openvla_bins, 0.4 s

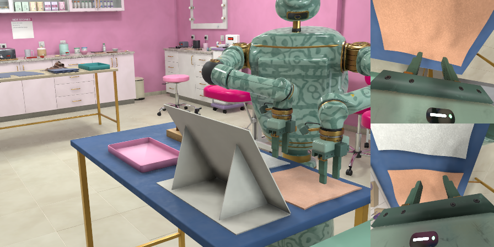R 324 96 1414, 2 97 26, 68 -20 70, 52. L 431 160 1236, 5 96 26, 83 -18 52, 48. Base. Camera 527, -3 -97 -24

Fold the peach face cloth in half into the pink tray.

118 153 115 122 177 134 120 125 138 121 128 134 130 112 128 128 128
